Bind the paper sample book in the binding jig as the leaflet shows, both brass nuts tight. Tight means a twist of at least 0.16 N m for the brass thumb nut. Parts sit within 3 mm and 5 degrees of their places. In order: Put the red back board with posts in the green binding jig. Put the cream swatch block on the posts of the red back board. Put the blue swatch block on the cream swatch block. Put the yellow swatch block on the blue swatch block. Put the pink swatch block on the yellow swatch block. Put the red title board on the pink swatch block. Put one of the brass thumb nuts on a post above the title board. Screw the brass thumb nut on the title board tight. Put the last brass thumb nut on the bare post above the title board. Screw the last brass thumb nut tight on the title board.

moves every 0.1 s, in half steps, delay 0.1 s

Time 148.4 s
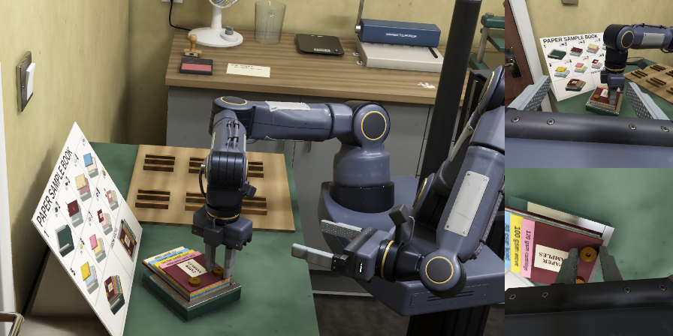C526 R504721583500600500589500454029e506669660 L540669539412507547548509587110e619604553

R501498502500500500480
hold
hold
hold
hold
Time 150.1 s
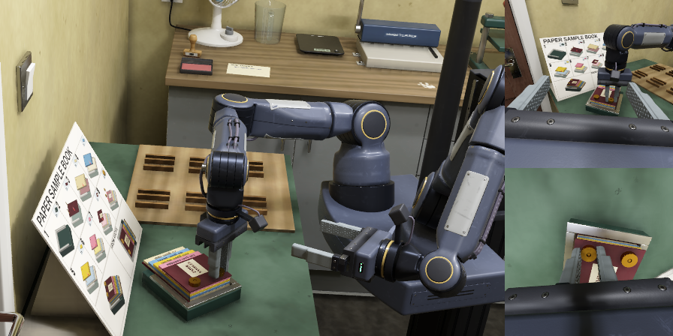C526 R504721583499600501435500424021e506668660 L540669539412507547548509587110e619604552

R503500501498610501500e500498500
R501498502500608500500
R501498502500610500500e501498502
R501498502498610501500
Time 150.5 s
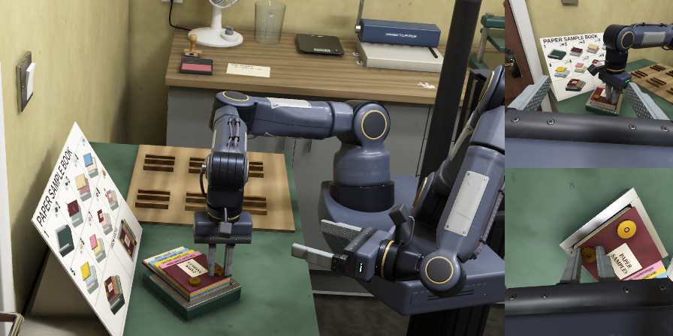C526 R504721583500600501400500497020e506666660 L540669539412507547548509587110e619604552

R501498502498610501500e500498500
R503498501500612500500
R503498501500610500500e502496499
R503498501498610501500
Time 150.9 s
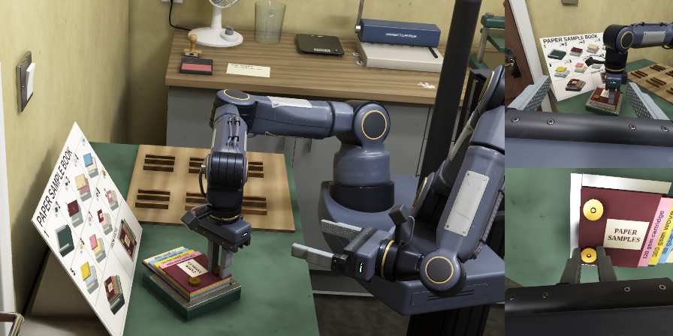C526 R504721583500600501431499572020e506665660 L540669539412507547548509587110e619604552

R503498501498610501500e500498500
R503498501500608500500
R503498501500612500500
R503498501498610501500e501494502
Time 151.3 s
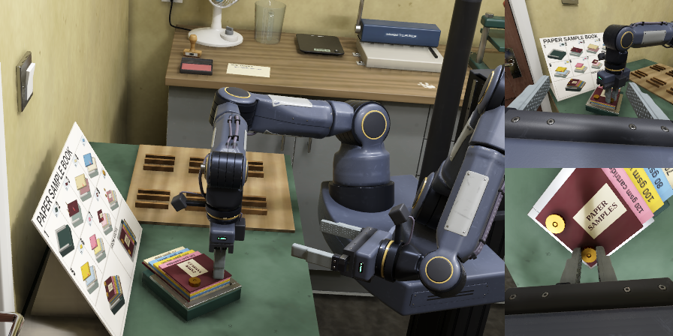C526 R504721583500600501507499600020e506664660 L540669539412507547548509587110e619604552

R503498501498610501500
R503498501498610501500e501492502
R503498501498612501500
R503498501498586501500e500498500
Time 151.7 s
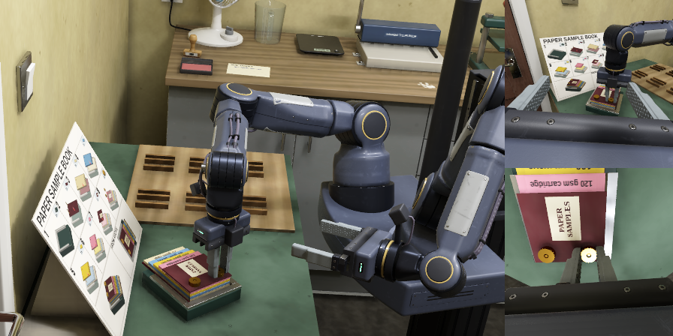C526 R504721583500600501579500561020e507662661 L540669539412507547548509587110e619604552

R503498501498540501500
hold
R503498501499500498500
hold
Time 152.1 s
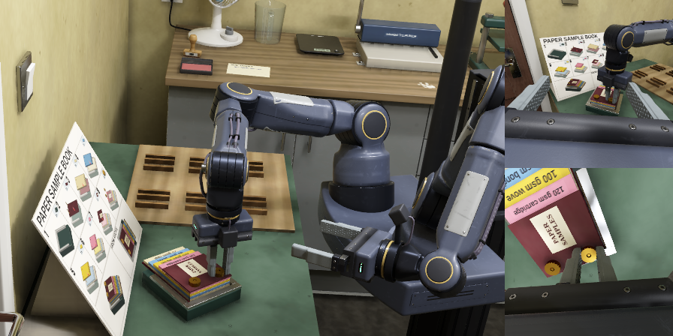C526 R504721583500600501593500536020e507662661 L540669539412507547548509587110e619604552

hold
R503498501498498501514
R503498501498498501510
hold
R503498501499500498500
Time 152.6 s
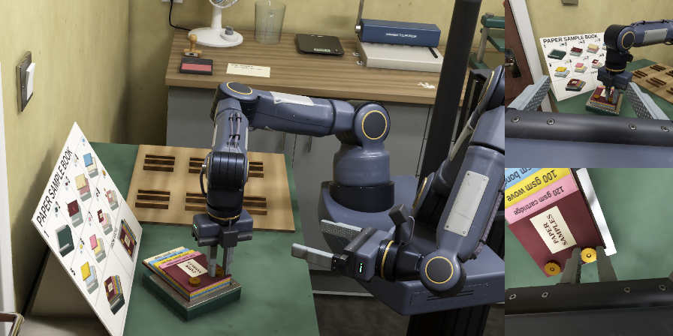C526 R504721583499600500593500536021e507661661 L540669539412507547548509587110e619604552

hold
R499500503
R499500503500474500500
R501498502500430500500
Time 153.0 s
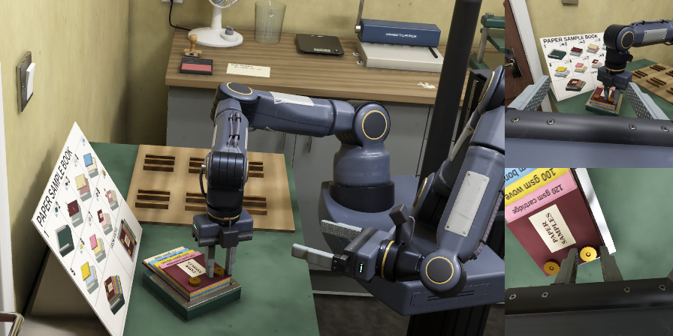C526 R504721582500600500592500538030e507662661 L540669539412507547548509587110e619604552

R502498503500400500500e499510498
R502498503500392500500
R499498503500390500500e498512501
R501498502500390500500
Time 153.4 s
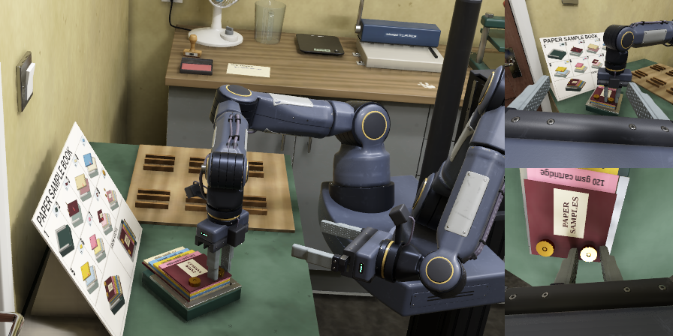C526 R504721583500600501552499586030e507663661 L540669539412507547548509587110e619604552

R501500502500390500500e499510498
R501498502500390500500
R502498503500392500500e499510498
R502498503500390500500
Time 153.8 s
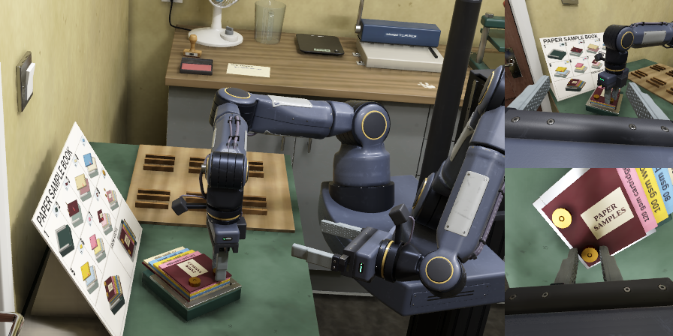C526 R504721582500600501471499596030e506664660 L540669539412507547548509587110e619604552

R501500502500390500500e499510498
R501498502500388500500
R501498502500390500500e500508496
R501498502500390500500
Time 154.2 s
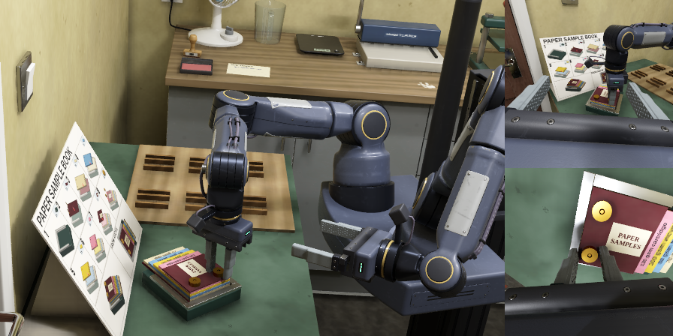C526 R504721583500600500410500543030e506666660 L540669539412507547548509587110e619604552

R500500504500390500500e499508498
R500498504500390500500
R501498502500388500500e500506500
R501498502500392500500
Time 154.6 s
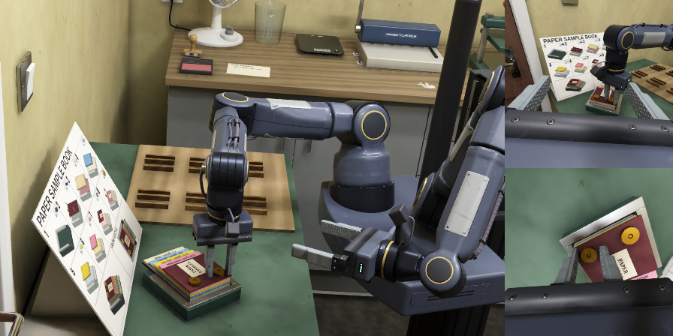C526 R504721583500600501408500461030e506667661 L540669539412507547548509587110e619604552

R501500502500390500500e500508496
R501498502498392501500
R501498502500390500500e500506500
R501498502500390500500
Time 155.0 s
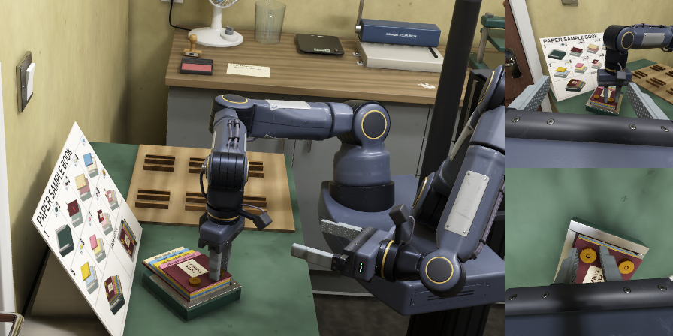C526 R504721582500600500467500406030e506668661 L540669539412507547548509587110e619604552

R501498502500390500500e500506500
R502498503500392500500
R502500503500392500500e499506503
R501498502500388500500e499510503
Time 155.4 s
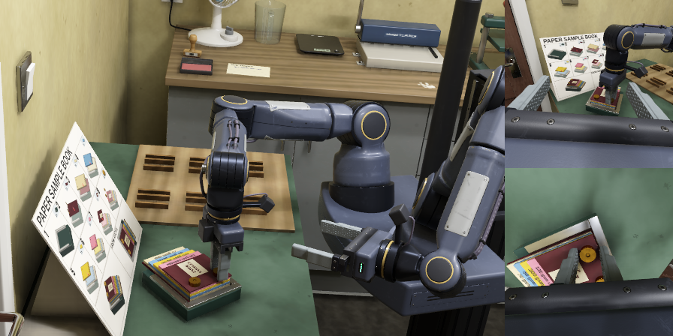C526 R504721582500600500547500412030e506669660 L540669539412507547548509587110e619604552

R499498503500414500500
R501498502500460500500
hold
hold
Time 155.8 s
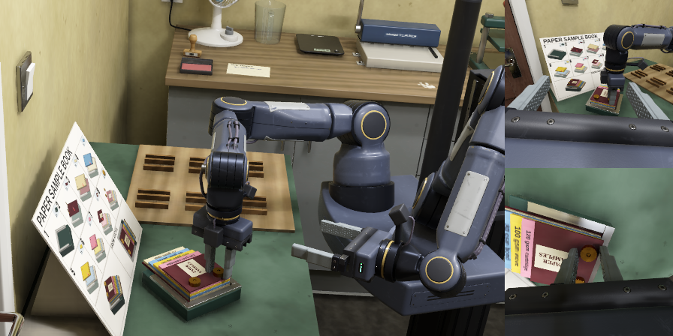C526 R504721582500600500589500454030e506670660 L540669539412507547548509587110e619604552

R502500503500500500480
hold
hold
hold
hold
